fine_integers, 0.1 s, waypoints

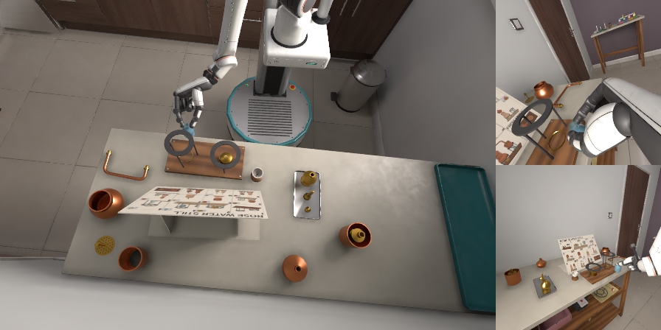R 524 -422 102, 83 -4 -55, -6 -100 -1, 6, tips 22 46 176, 22 83 177, 9 64 89, -15 60 80, -31 59 72. Base. Camera 1019 -199 940, -36 3 -93, -3 100 5
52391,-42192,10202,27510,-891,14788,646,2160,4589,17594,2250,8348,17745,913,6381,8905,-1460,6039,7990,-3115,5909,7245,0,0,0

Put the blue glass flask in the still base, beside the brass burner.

56735,-42588,9453,27466,-1009,14693,0,2273,5550,17347,2382,7462,17473,898,6338,8923,-1478,6003,8027,-3038,5861,7293,0,1,-3
